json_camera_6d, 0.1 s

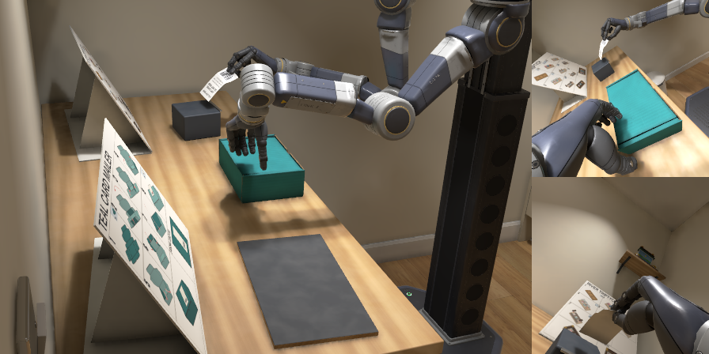R -94 -305 1886, -86 46 -21, -29 -79 -54, 0, tips 15 39 124, 24 50 126, 6 51 125, -10 41 58, -21 41 53. L -22 -47 1484, 10 88 46, 35 40 -84, 73, tips 15 -3 124, 21 -91 126, 4 -91 125, -12 -91 122, -27 -90 109. Base. Camera 1544, 3 -90 -43
{"right": {"position": [-0.094, -0.305, 1.886], "rotation": [0.412, 0.401, -0.818, -0.293, -0.792, -0.536], "gripper": 0.000, "thumb": [0.015, 0.039, 0.124], "index": [0.024, 0.050, 0.126], "middle": [0.006, 0.051, 0.125], "ring": [-0.010, 0.041, 0.058], "little": [-0.021, 0.041, 0.053]}, "left": {"position": [-0.022, -0.047, 1.484], "rotation": [0.930, -0.250, 0.270, 0.354, 0.404, -0.843], "gripper": 0.073, "thumb": [0.015, -0.003, 0.124], "index": [0.021, -0.091, 0.126], "middle": [0.004, -0.091, 0.125], "ring": [-0.012, -0.091, 0.122], "little": [-0.027, -0.090, 0.109]}, "base": [0.000, 0.000, 0.000]}

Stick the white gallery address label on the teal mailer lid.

{"right": {"position": [-0.092, -0.311, 1.884], "rotation": [0.413, 0.400, -0.818, -0.286, -0.796, -0.534], "gripper": 0.000, "thumb": [0.016, 0.046, 0.122], "index": [0.023, 0.046, 0.125], "middle": [0.006, 0.049, 0.124], "ring": [-0.010, 0.041, 0.058], "little": [-0.020, 0.040, 0.053]}, "left": {"position": [-0.022, -0.047, 1.484], "rotation": [0.930, -0.249, 0.271, 0.354, 0.404, -0.843], "gripper": 0.073, "thumb": [0.015, -0.003, 0.124], "index": [0.021, -0.091, 0.126], "middle": [0.004, -0.091, 0.125], "ring": [-0.012, -0.092, 0.122], "little": [-0.028, -0.093, 0.108]}, "base": [0.000, 0.000, 0.000]}
